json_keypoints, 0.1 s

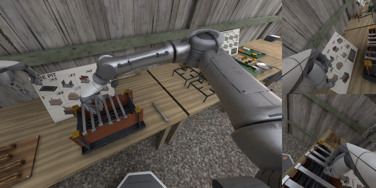R 430 187 195, -7 -4 -100, -38 93 -1, 6, tips 16 38 135, 25 60 136, 6 61 135, -11 61 131. L 497 453 299, 0 0 -100, -97 26 0, 40, tips 14 -23 134, 25 -78 135, 7 -79 136, -11 -79 131. Base. Camera 135 -2 597, 69 -5 -72, -7 -100 0
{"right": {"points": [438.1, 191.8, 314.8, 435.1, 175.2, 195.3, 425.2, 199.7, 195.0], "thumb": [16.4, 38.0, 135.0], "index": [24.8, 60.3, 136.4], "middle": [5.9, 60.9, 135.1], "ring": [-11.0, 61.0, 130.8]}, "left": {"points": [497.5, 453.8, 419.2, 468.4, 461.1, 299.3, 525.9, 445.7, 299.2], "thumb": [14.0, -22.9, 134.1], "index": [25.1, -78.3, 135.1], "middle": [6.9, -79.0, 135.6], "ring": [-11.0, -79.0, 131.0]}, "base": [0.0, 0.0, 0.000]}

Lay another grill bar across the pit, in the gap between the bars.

{"right": {"points": [440.2, 191.1, 310.8, 434.8, 177.4, 191.3, 427.3, 195.9, 191.2], "thumb": [16.4, 65.0, 124.0], "index": [22.2, 43.8, 129.8], "middle": [5.7, 54.0, 132.0], "ring": [-10.9, 59.0, 130.0]}, "left": {"points": [497.7, 453.6, 419.2, 468.5, 461.0, 299.2, 526.0, 445.7, 299.1], "thumb": [14.3, -22.7, 134.1], "index": [25.2, -77.6, 135.2], "middle": [6.8, -79.1, 135.6], "ring": [-11.0, -78.3, 131.2]}}
